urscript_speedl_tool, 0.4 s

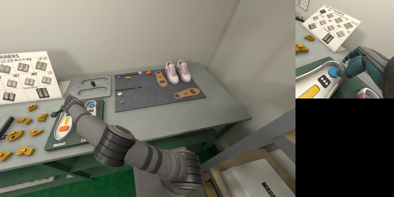R -463 506 406, -45 88 15, -41 -36 84, 17, tips 13 18 104, 13 58 105, 5 37 61. Base. Head -12 48. Camera 1391, 0 74 67, 100 0 0

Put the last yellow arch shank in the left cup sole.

speedl(in_tool([-0.211, 0.138, -0.022, 0.03, 0.08, 0.40]), a=5)
rq_move(206)
set_thumb([-0.003, -0.018, 0.006])
set_index([-0.002, 0.023, 0.007])
set_middle([0.000, -0.001, 0.006])
set_base([0.000, 0.000, 0.000])
set_head([0.00, 0.00])
